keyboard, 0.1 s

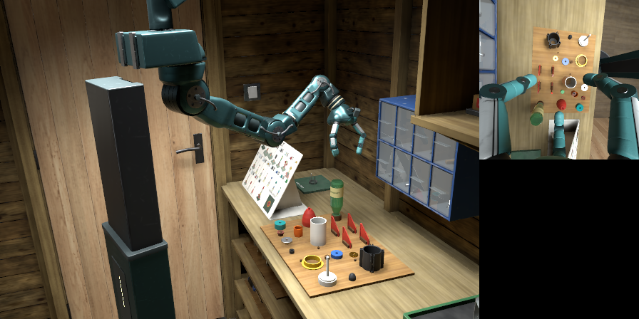R 332 479 1439, 0 93 -37, -99 6 15, 86, tips 0 -50 152, 45 26 152, -45 26 152. Base. Camera 1627, -2 32 95, 100 5 0

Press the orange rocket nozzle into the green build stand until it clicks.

> a9 f25 w6 i2 l1 x16 thumb 0 2 0 index -2 -2 0 middle 2 -2 0
